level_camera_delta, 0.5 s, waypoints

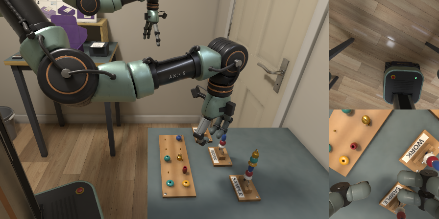R 142 379 469, 1 100 1, 73 -2 69, 28, tips 0 -23 129, 12 22 131, -12 22 131. L -54 294 1184, 0 100 0, 46 0 -89, 126, tips 0 75 145, 12 -74 147, -12 -74 147. Base. Camera 502, 2 52 85, 100 -4 0

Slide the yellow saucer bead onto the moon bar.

R437586438499521502499t500500500i500500500m500499500 L501500500500500500500 B500500500
